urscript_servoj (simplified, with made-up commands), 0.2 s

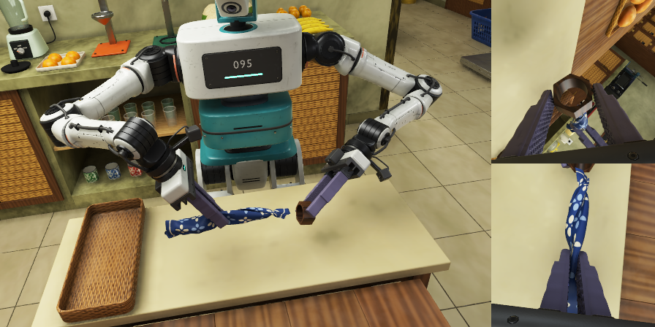R joints 81 40 -72 92 105 -81 -46, 490 -88 125, -5 50 -87, 100 10 0, 10. L joints 16 63 -35 128 68 -26 129, 461 107 95, 56 -74 -38, 74 24 63, 53. Torso joints 280. Base. Camera 1141 -35 694, -83 2 -55, 7 99 -8
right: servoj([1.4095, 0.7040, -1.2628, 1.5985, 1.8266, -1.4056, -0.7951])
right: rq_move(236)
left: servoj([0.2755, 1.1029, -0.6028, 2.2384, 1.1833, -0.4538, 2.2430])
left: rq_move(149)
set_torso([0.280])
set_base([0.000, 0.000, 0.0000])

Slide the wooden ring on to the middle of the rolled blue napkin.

right: rq_move(243)
left: servoj([0.2745, 1.0969, -0.6056, 2.2333, 1.1923, -0.4437, 2.2361])
left: rq_move(161)
set_base([0.000, 0.000, 0.0001])
